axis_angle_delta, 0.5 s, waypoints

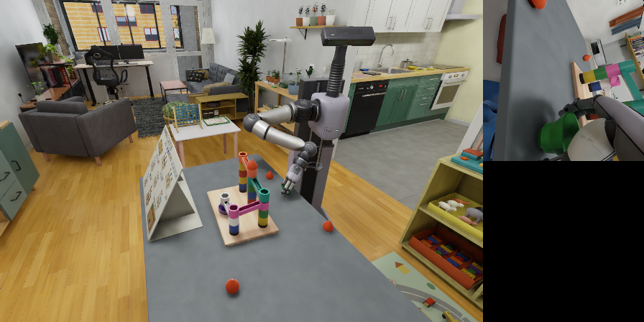R 394 -297 23, -9 -32 -94, 83 -54 11, 62, tips 13 2 104, 20 77 106, 5 76 105, -9 34 55. Base. Camera 1197 -569 636, -87 7 -49, 9 100 0

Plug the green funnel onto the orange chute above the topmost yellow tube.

position: 0.0 0.0 -0.1; gripper: 4.6; thumb: 0.0 0.9 0.0; index: 0.0 -0.8 0.0; middle: 0.1 -0.9 0.0; ring: 0.0 0.0 0.0
base: 0.0 0.0 0.0
